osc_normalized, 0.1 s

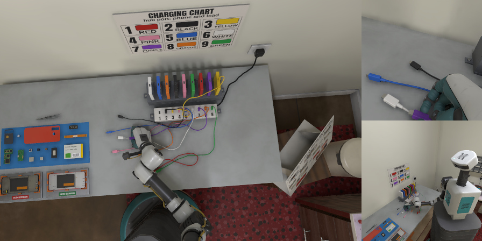R 460 -312 816, 31 35 -88, 78 -62 3, 2, tips 18 34 106, 18 58 108, 7 43 69, -10 41 61, -22 40 56. Base. Camera 197 -388 2091, 13 -11 -99, -70 -71 -1

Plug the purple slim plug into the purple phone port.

[0.000, 0.000, 0.000, 0.000, 0.000, 0.000, 1.00, 0.000, 0.000, 0.000, 0.000, 0.000, 0.000, 0.000, 0.000, 0.000, 0.000, 0.000, 0.000, 0.000, 0.000, 0.000, 0.000, 0.000, 0.000]
